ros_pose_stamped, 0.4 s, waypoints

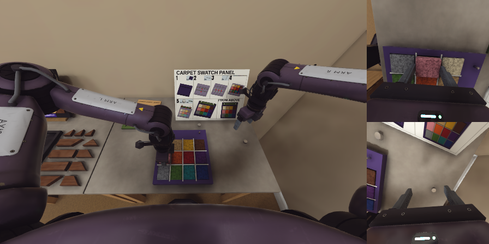R 505 -310 941, 0 0 -100, 44 -90 0, 84. L 366 86 875, 6 7 -100, 100 0 6, 64. Base. Head -1 52. Camera 131 -2 1438, 62 -1 -79, -1 -100 0
right_pose: {position: {x: 0.5052, y: -0.3100, z: 0.9413}, orientation: {x: -0.974, y: -0.225, z: 0.001, w: 0.002}}
right_gripper: {position: 0.0836}
left_pose: {position: {x: 0.3664, y: 0.0856, z: 0.8748}, orientation: {x: -0.707, y: -0.706, z: -0.045, w: 0.004}}
left_gripper: {position: 0.0635}
base: {forward: 0.0000, left: 0.0000, turn_left: 0.000}
head: {pan: -0.010, tilt: 0.901}

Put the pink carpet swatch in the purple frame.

right_pose: {position: {x: 0.5052, y: -0.3090, z: 0.9416}, orientation: {x: -0.974, y: -0.225, z: 0.000, w: 0.002}}
left_pose: {position: {x: 0.3686, y: 0.0879, z: 0.8674}, orientation: {x: -0.708, y: -0.706, z: -0.005, w: 0.000}}
left_gripper: {position: 0.0516}
base: {forward: 0.0000, left: -0.0001, turn_left: 0.000}
head: {pan: -0.008, tilt: 0.901}
